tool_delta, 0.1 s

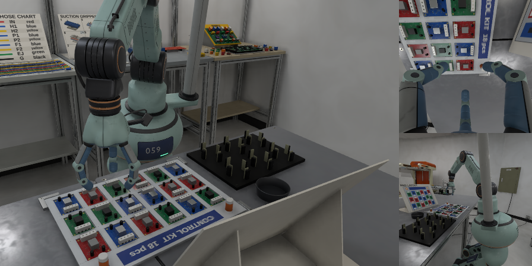R -170 372 588, 1 100 -1, 11 -1 -99, 74, tips 0 -45 147, 39 23 147, -39 22 147. Base. Camera 528, 2 40 91, 100 -5 0

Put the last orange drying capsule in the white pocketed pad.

done
